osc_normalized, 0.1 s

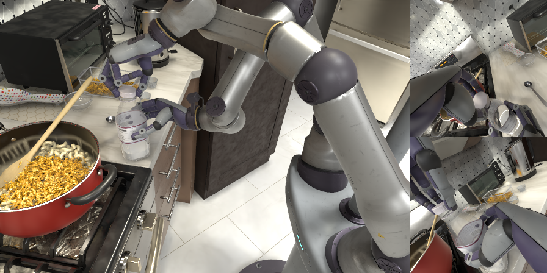R 593 -100 94, 87 35 -35, 38 -93 0, 62, tips 17 8 137, 26 87 138, 5 87 138, -15 87 134. L 596 -95 203, 13 6 -99, -98 -13 -14, 33, tips 16 -26 136, 25 -77 138, 5 -75 138, -11 -28 71. Camera 432 522 579, -3 -77 -64, -100 0 6

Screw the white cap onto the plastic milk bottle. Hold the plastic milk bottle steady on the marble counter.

[0.000, 0.000, 0.000, 0.000, 0.000, 0.000, 0.11, 0.000, 0.000, 0.000, 0.000, 0.000, 0.000, 0.000, 0.000, 0.000, 0.000, 0.000, 0.000, 0.000, 0.000, 0.000, 0.000, 0.000, 0.000, 0.64, 0.000, 0.000, 0.000, 0.000, 0.000, 0.000, 0.000, 0.000, 0.000, 0.000, 0.000, 0.000]
